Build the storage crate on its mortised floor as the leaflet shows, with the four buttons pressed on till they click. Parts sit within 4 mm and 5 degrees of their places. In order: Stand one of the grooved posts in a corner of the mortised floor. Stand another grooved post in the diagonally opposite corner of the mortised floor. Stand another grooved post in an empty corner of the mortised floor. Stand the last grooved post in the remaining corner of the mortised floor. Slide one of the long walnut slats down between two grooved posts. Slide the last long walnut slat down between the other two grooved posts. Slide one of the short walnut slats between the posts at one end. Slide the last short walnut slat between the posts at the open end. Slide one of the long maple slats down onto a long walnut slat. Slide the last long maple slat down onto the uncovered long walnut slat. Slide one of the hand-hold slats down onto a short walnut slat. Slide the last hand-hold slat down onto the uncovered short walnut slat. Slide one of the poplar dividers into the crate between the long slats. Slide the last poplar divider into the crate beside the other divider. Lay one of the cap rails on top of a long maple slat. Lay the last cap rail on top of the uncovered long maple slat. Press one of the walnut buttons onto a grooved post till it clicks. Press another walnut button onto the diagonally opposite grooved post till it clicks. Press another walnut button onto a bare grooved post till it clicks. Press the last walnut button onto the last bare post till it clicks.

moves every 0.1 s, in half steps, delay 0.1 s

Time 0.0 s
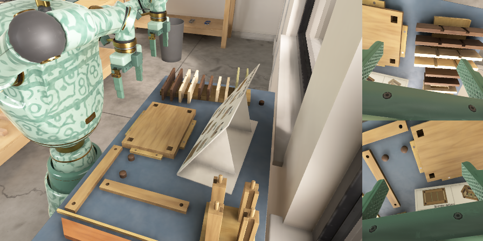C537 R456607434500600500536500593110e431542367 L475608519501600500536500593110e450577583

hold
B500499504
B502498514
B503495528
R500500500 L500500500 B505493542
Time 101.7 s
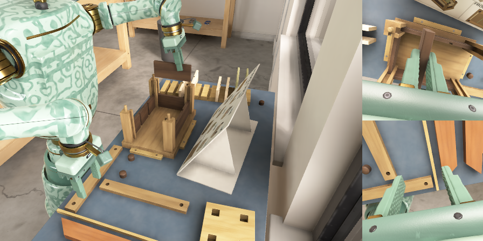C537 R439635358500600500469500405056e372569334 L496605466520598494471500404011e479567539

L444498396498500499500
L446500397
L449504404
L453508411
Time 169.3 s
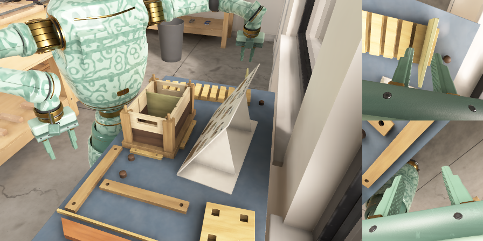C537 R411635389500600500426500433056e341569402 L572623528503598520598501478027e538572581

L514526512
L504514505
hold
hold
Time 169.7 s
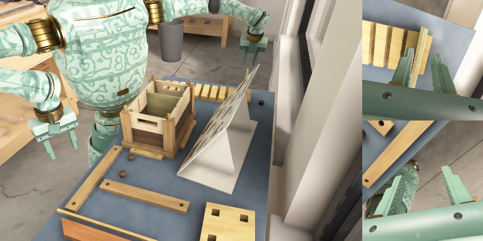C537 R411635389500600500426500433056e341569402 L577628531504598520598500478027e537574582

hold
L498512499
L498526499
L498544499
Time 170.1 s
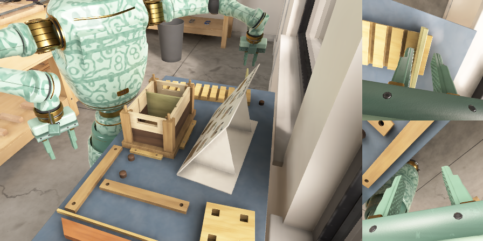C537 R411635389500600500426500433056e341569402 L576630531504598520598500478027e537575582

L497554501
L499550502499500497500
L499538502
L500526500
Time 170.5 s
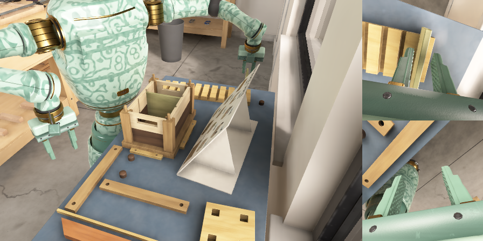C537 R411635389500600500426500433056e341569402 L576640531505598520598499478027e537578582

L498518499
hold
L499502502
hold
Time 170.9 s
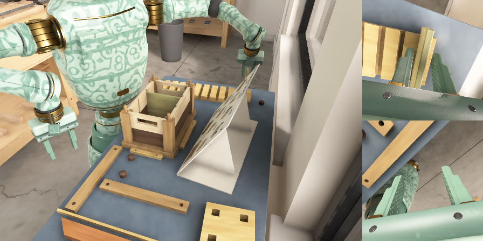C537 R411635389500600500426500433056e341569402 L576643531505598520598499478027e538579581

hold
L500500500500500500473
hold
hold
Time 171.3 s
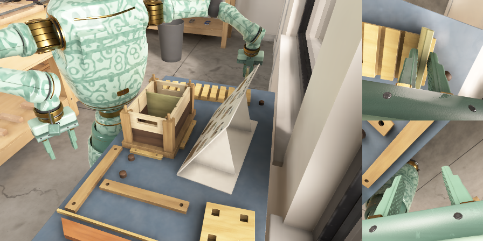C537 R411635389500600500426500433056e341569402 L576644531505598520598499478008e538579581

L499498502
L499496502
L500484500
L500468500
L500452500
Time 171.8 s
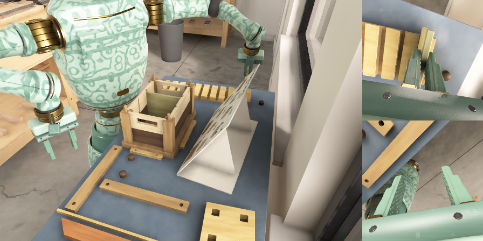C537 R411635389500600500426500433056e341569402 L576642531505598520598499478008e538579582

L498440499
L493422493500504500500
L487408484499510502500
L473406468501520503500
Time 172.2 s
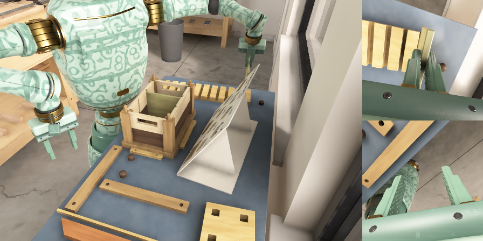C537 R411635389500600500426500433056e341569402 L576628530506598519597499476008e537576582

L462412453502528501500
L449426440502534501500
L438440430500538500500
Re498500499 L431456426500540500500e508464455
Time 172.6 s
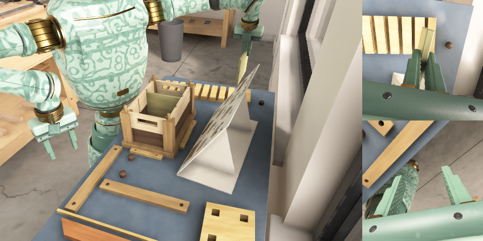C537 R411635389500600500426500433056e341569402 L567611520509598518590499457008e538570578

L429464422500542500500
L425468422501544503500
L423470425501544503500
L420468428499546502500
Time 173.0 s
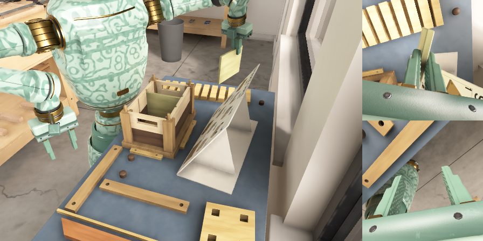C537 R411635389500600500426500433056e341569402 L550603502515598515570500428008e540561565

L417468433499546502500
L413472435499548502500
L413478435500548500500
L413484433500546500500
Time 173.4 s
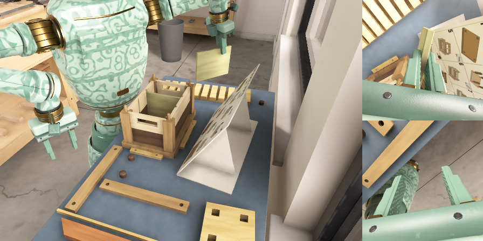C537 R411635389500600500426500433056e341569402 L533597488519598509542500409008e540556552

L411486432499546502500
L414490431499546502500
L414494431499544502500e482504414
L410496429499544502500
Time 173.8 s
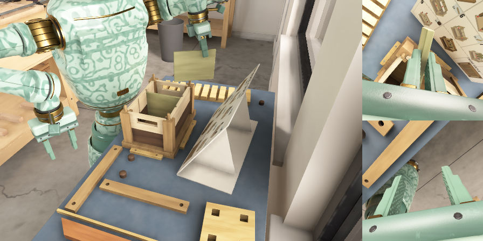C537 R411635389500600500426500433056e341569402 L515595473521598502510500400008e536554535

L412498430499542502500
L411500427500538500500
L413502428498536499500
L418506432497532501500
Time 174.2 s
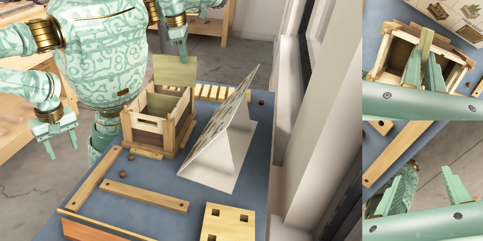C537 R411635389500600500426500433056e341569402 L496595458521598497482501402008e529554516

L427512440499526502500e458524426
L445520456499516502500
L465526472
L483526486
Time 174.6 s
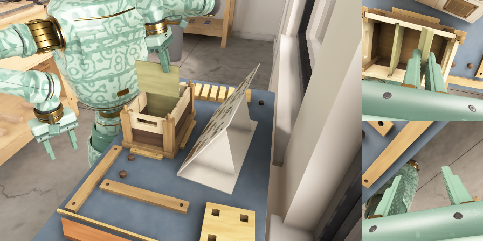C537 R411635389500600500426500433056e341569402 L485599448520598494469500405008e522558504

L495522497
L500512500
L502504501
hold
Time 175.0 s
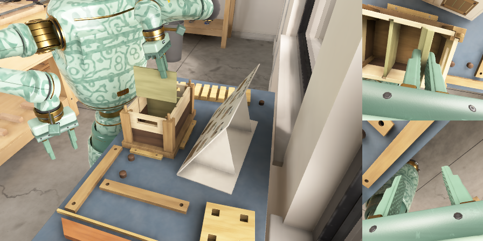C537 R411635389500600500426500433056e341569402 L484602448520598494470500405008e522561503

hold
L499508502
L498518503
L498522503499502502500
L499518502
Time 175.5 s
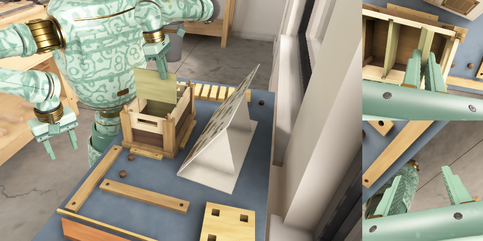C537 R411635389500600500426500433056e341569402 L484604448520598494470500405008e522562503

L499514502
L500512500
L500506500
hold
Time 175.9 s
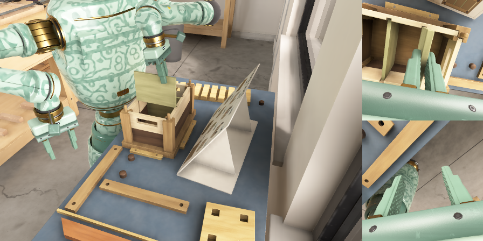C537 R411635389500600500426500433056e341569402 L484608448519598493469499405008e523565503

hold
L499512502
L499530502
L499556502e506550499
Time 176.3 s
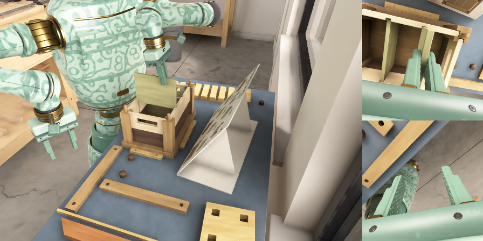C537 R411635389500600500426500433056e341569402 L484610448519598493469499405008e523566503

L499572502e504566498
L499580502e503572499
L499580502e500570500
L499572502e498564503
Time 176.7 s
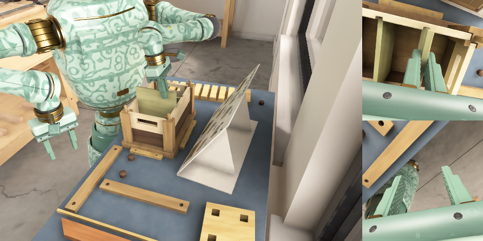C537 R411635389500600500426500433056e341569402 L484625448519598493469499405008e524578503

L499560502
L499544502
L499532502
L499520502
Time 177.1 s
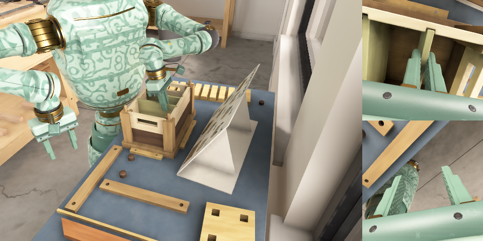C537 R411635389500600500426500433056e341569402 L484637448520598493469500405008e523591504

L499512502
L499506502
hold
hold
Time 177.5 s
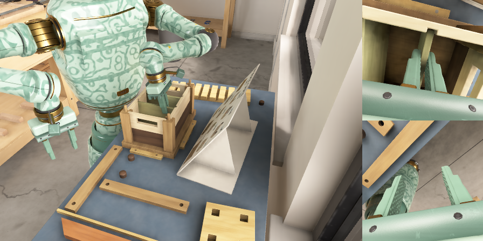C537 R411635389500600500426500433056e341569402 L484639448520598493469499405008e523592504

R500500500500500500496 L500500500500500500519
hold
hold
R499498502
R507498500 L499492502
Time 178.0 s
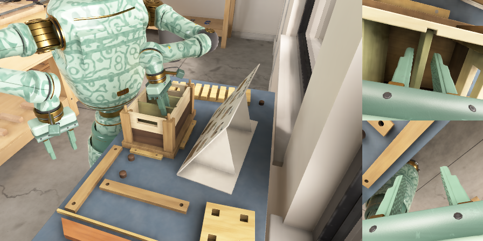C537 R411635389500600500426500433052e341569402 L484639448520598493469500405027e523592504

R524498497 L499476502
R550498493500488500500 L502460501
R580496488500470500500 L505446503
R601502485500454500500 L520440513
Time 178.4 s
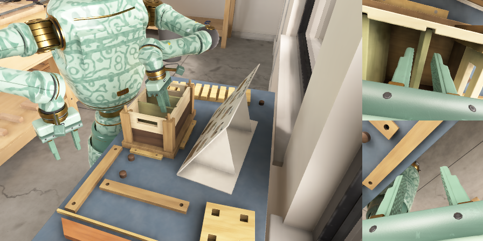C537 R416635388500600500428500431052e346568400 L484635448520598493469499405027e523588503

R605516486500444500500 L545442530
R593530487501446498500 L567456547e546476561
R573538491499456497500 L581472558e552494580
R548538493498472499500 L588486566e550508591
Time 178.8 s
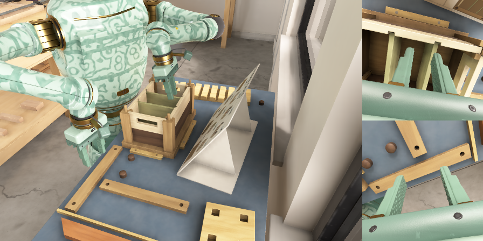C537 R436638385499600501456500410052e368566395 L492624454520598492469499405027e529580511

R522532495498484499500 L589496568
R506520499 L590502571
L589508573502500501500
R500500500 L586510573
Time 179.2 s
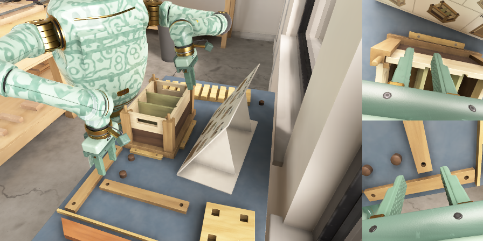C537 R443645384499600500469500405052e375569394 L510622467520598492469499405027e539582531

L586512573e514528605
L587516572
L587518567
L593518562
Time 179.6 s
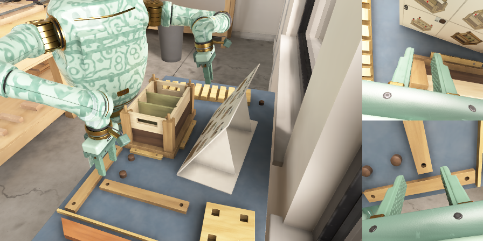C537 R443645384500600500469500405052e375569394 L528625482519598492469499405027e542587552

L596520554
L600520549
L599520546
L600518544
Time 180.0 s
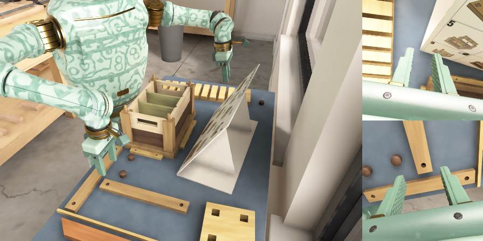C537 R443645384500600500469500405052e375569394 L548629494519598493469499405027e540591568

L600518544
L591516543
L576512538
L555508529
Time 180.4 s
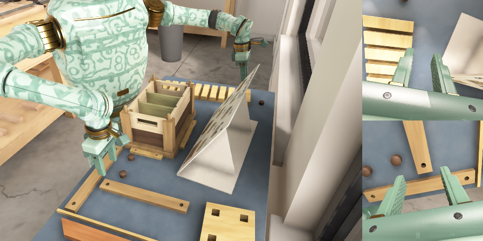C537 R443645384500600500469500405052e375569394 L569633504519598493469499405027e538592576

L537504520
L518502512
hold
hold
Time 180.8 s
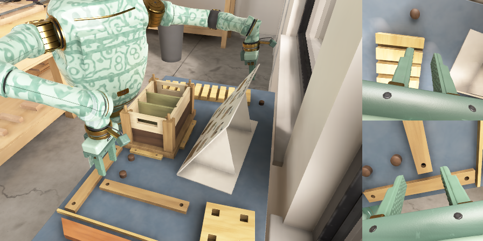C537 R443645384500600500469500405052e375569394 L577634508519598493469499405027e538592578

L500500500
L500500500
R499506502
R501518503
R501538503
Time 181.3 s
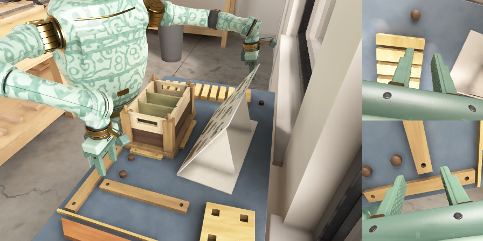C537 R443646384500600500469500405052e375570394 L578634508520598493469499405027e538592578

R501562503
R501574503e516532498
R501574503
R500562500501500498500
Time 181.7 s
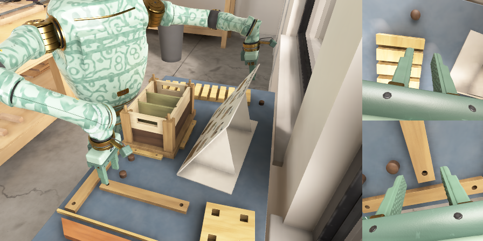C537 R443657384500600500469500405052e377575394 L577634508520598493469499405027e538592578

R499548502
R499534502
R499524502
R500514500
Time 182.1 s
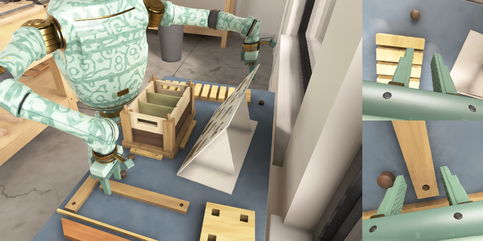C537 R443667385500600501469501405052e379581394 L577634508520598493469499405027e538592578

hold
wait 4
R499498502
hold
hold
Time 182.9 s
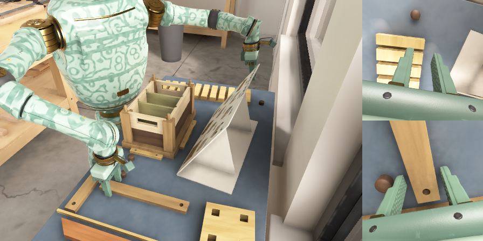C537 R443669385500600501469501405052e380582394 L577634508520598493469499405027e538592578

hold
R497498501500500500460
R497498501500500500460
R500498500500500500460
R500500500500500500490
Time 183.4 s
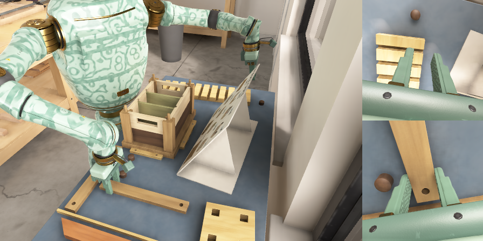C537 R443669385500600501469501405036e379582394 L577634508520598493469499405027e538592578

R500490500500500500490
R499474502500500500490
R500456500
R500440500
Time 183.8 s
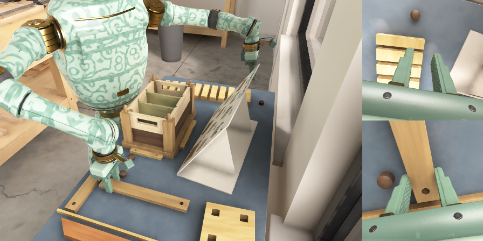C537 R443665385500600501469501405036e379579394 L578634508520598493469499405027e538592578

R502442501
R502456501
R499476502
hold
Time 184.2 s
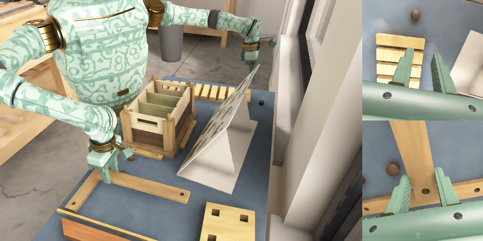C537 R443656385500600501469501405036e377575394 L578634508520598493469499405027e538592578

hold
hold
R499482502
R497460505
R495428516498494499500
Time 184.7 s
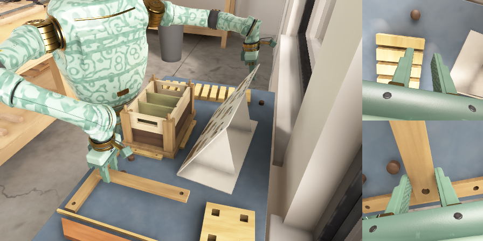C537 R443655385500600501469501405036e377574394 L578634508520598493469499405027e538592578

R491408528498484499500
R497398541500466500500
R507398550502450501500
R532406557502438501500
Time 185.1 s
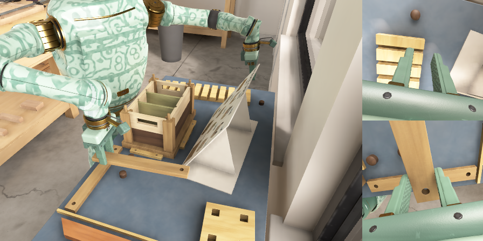C537 R442638390501600500481500402036e372565395 L577634508520598493469499405027e538592578

R554414560500432500500e552440515
R574428558500428500500e574446518
R585440556500426500500
R592454556501424498500
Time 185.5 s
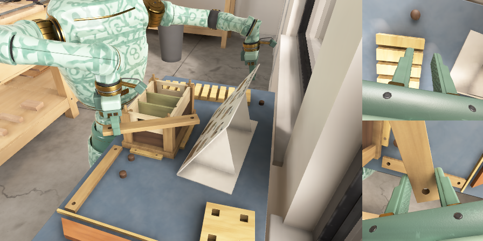C537 R452620401500600500528500404036e381554398 L577634508520598493469499405027e538592578

R594462557499426497500
R595468563499428497500
R589476568499432497500
R584488572501436498500
